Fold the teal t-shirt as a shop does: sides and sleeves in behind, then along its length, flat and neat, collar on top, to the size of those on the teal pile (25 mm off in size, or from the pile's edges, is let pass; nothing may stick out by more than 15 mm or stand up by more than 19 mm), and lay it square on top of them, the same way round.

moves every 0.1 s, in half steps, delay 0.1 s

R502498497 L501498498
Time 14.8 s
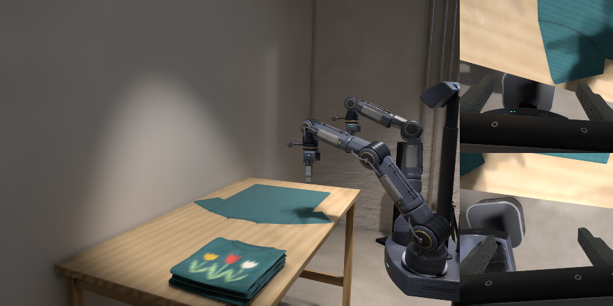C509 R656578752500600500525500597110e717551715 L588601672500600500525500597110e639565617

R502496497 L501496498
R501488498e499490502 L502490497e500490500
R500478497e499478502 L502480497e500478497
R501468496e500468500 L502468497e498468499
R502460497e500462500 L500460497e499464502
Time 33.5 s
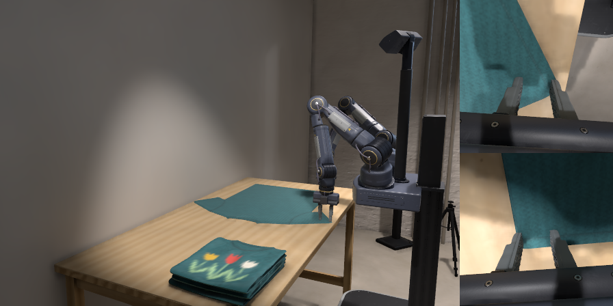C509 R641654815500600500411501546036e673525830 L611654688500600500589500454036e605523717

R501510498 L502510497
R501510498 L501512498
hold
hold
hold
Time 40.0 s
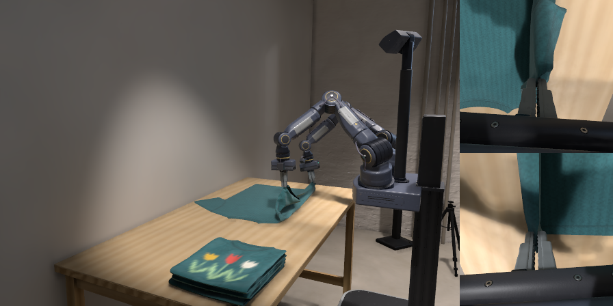C509 R625642824523596488414526544004e670533834 L566619711506600497589493454002e625517732

hold
hold
hold
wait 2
R493498502498500499500 L481500508
R488498506498500496500 L459502519
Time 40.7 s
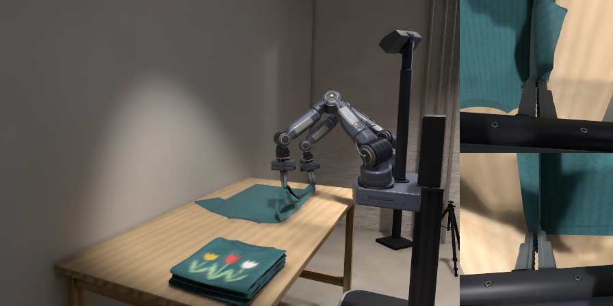C509 R625642824523596488414526544004e670533834 L566619711506600497589493454002e625517732

R484500507498500493500 L450504524498500499500
R485500506498500493500 L453506524498500499500
R485500506497500495500 L454508522
R486502504497500495500 L454512522501500498500
R488504506498500496500 L455514521
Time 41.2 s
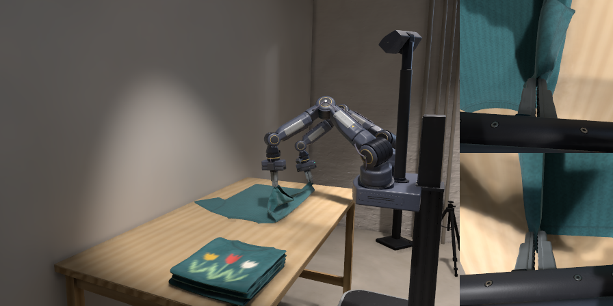C509 R620642826528595485416532543004e665538834 L552621718508600496589491454002e615527734

R488504506499500494500 L455518521500500500500
R488504506498500493500 L458520520498500499500
R488506506497500495500 L461522520
R488506506497500495500 L461524520
R489506504497500495500 L462526518501500498500
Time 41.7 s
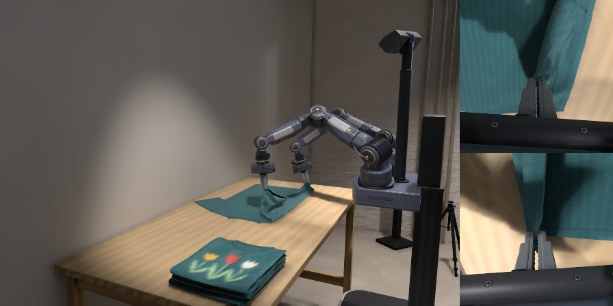C509 R616644828533593483417537542004e661544833 L541626724509599495588489454002e607538733

R489508504499500494500 L463530517
R491510505499500494500 L468532515
R492510504497500495500 L470532515500500500500
R492510504497500495500 L472534513498500499500
R492510504497500495500 L474536513
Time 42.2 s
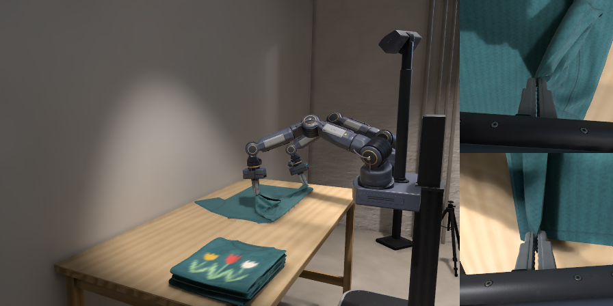C509 R613646829538590480420543541004e656551832 L531635729511599495588488454002e598551730

R493510502497500495500 L476538511
R496510502498500496500 L478538511500500500500
R496512502499500494500 L480538509
R496510502499500494500 L487536507500500497500
R497510500497500495500 L491532505
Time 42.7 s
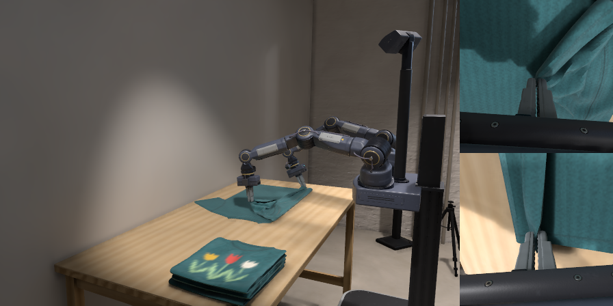C509 R611650830542588478422547541004e652557830 L525645732512599493588487454002e592564725

R499506502 L493526502
R500506500500500497500 L494520501
L498510499
hold
L503498500
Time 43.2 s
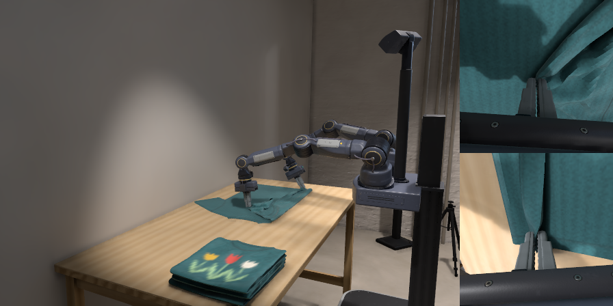C509 R611651831545587477423550540004e651560829 L523651733513599493588486454002e590570722

hold
hold
hold
L504496498
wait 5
R499500502502500507510 L497498500502500501514
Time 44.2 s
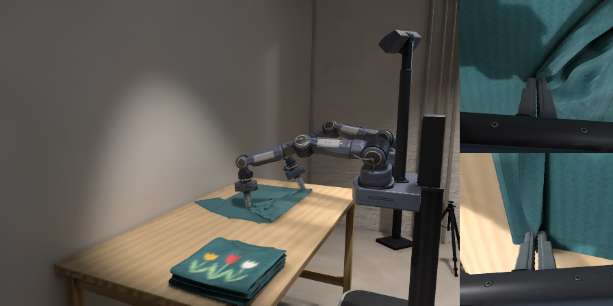C509 R611651831544587477423550540004e651560829 L523651733513599494588486454002e590570722

R495500503506500515514 L492500504502500504520
R495496503509500520500e523472516 L491500505504500508500
R493496502512500523516 L495498503506500512522
R491498505514500527500 L495496503507500513500
R488498506515500530500 L495498503507500516500
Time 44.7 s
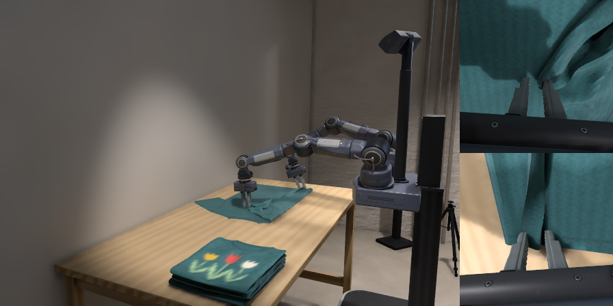C509 R609651832533593483417537543022e655553832 L521651734507600496588492454024e591568723

R487500507515500530500 L492500504509500517500
R484500507515500530500 L487500507509500517500
R480502509514500527500 L483502509509500517500
R478502511513500526500 L480502509509500517500
R478500511509500520500 L478498508507500516500
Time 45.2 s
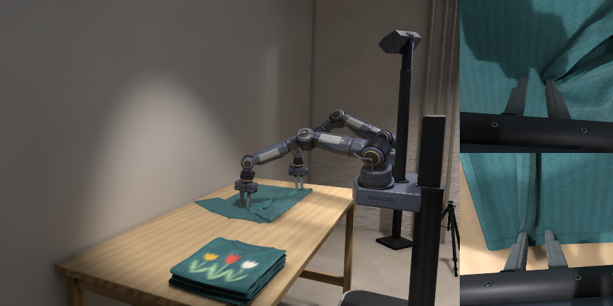C509 R605652834507600497411508546022e662544834 L518652736492600504588509454024e594562728

R478498511507500516500 L478498511507500516500
R477498510506500512500 L477498512507500516500
R476498511505500509500 L476496511507498513500
R476496511 L477492510507500511500
R478492511502500501504 L480490509505500509503
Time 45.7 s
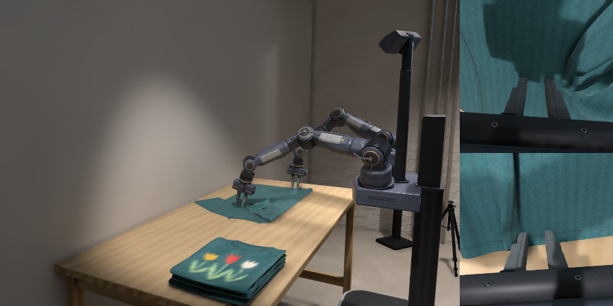C509 R598652837493600503411492546022e662542833 L511651739478597511586524456024e595561728

R483478509 L483480509
R488464506500500500508 L488466506500500503506
R494444501498500499500 L498444499500500497500
R502426497498500496506 L511424493498500493506
R509414495498500493500e521462496 L520412491495500491500e507450495
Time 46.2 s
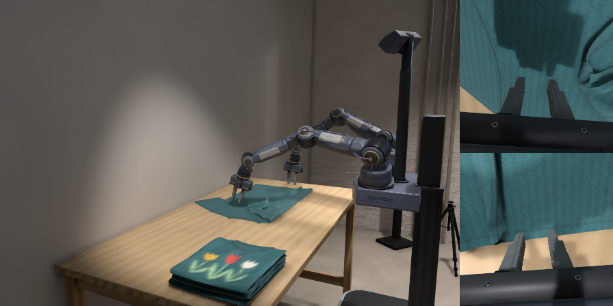C509 R594643840493600503411492546036e663538832 L507642741476596513586527456036e595556728

R515406491496500492500 L526406487492500488500
R522406489 L528406484493500487500
R527408486497500495500 L532408482494500488500
R528414484497500495500 L535416482494500488500
R526426487498500496500 L532428485495500491500
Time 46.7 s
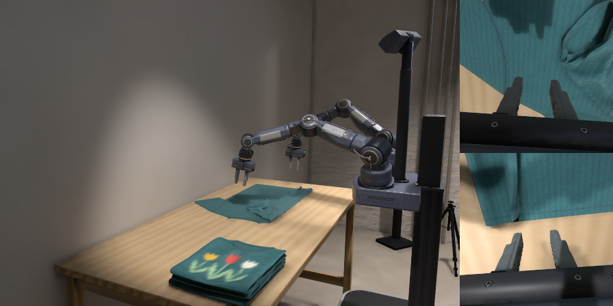C509 R598621838498600501411498546036e670528830 L513620738485599508588517455036e598544727

R516460493 L519460489
R507486495 L508486493500500497500
R500498497498500499500
hold
hold
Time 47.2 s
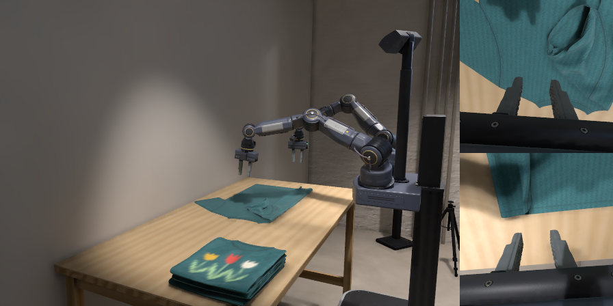C509 R601611836500600500411500546036e673522828 L517611736490599506588512454036e601538726

R508514496500500500496 L512514497498500499496
R513532493500500500490 L521532496498500499490
R517548491 L529548495498500496500
R520554488502500501484 L533554493498500496484
R521562486 L537562492497500495500
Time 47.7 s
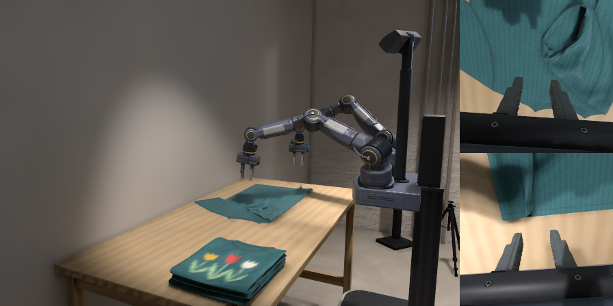C509 R603617835500600500411500546031e673523829 L521617736491599505588510454036e602539729

R522562485500500500493 L541564494497500495490
R524564486 L541566494498500493500
R523562488500500500496e490528512 L539564493498500493495
R521562486e490530512 L537564492497500495500
R520556488 L536558493497500495500
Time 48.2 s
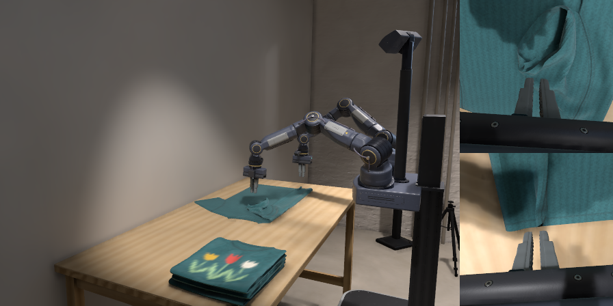C509 R609635831500600500411500546008e671528832 L531634734497600502589504454007e604543734

R519550489 L532550495498500496500
R515540491 L525542494498500496500
R508536493 L515538497
R501532498500500500503 L504536498500500500503
R497526500500500500503 L499530502500500500503
